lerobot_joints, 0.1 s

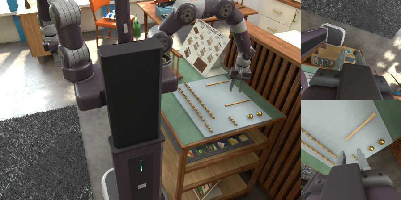R joints 103 41 32 78 1 30 -73, -36 -603 146, 1 2 -100, -51 -86 -2, 38. L joints 19 -2 28 124 0 29 77, 306 274 299, 0 0 -100, 99 12 0, 34. Torso joints 844. Base. Camera -883 188 908, 74 -26 -62, -34 -94 -1
{"right_j1.pos": 103.3, "right_j2.pos": 40.8, "right_j3.pos": 32.4, "right_j4.pos": 77.5, "right_j5.pos": 1.1, "right_j6.pos": 30.4, "right_j7.pos": -73.3, "right_grip.pos": 40, "left_j1.pos": 19.5, "left_j2.pos": -1.6, "left_j3.pos": 28.5, "left_j4.pos": 123.9, "left_j5.pos": 0.5, "left_j6.pos": 29.1, "left_j7.pos": 76.8, "left_grip.pos": 36, "t1.pos": 843.5, "forward.pos": 0.0, "left.pos": 0.0, "turn_left.pos": 0.0}

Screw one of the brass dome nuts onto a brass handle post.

{"right_j1.pos": 108.0, "right_j2.pos": 50.3, "right_j3.pos": 28.3, "right_j4.pos": 67.7, "right_j5.pos": -0.4, "right_j6.pos": 34.2, "right_j7.pos": -76.1, "right_grip.pos": 40, "left_j1.pos": 19.4, "left_j2.pos": -1.7, "left_j3.pos": 28.5, "left_j4.pos": 124.0, "left_j5.pos": 0.3, "left_j6.pos": 29.0, "left_j7.pos": 77.0, "left_grip.pos": 36, "t1.pos": 843.5, "forward.pos": 0.0, "left.pos": 0.0, "turn_left.pos": 0.0}
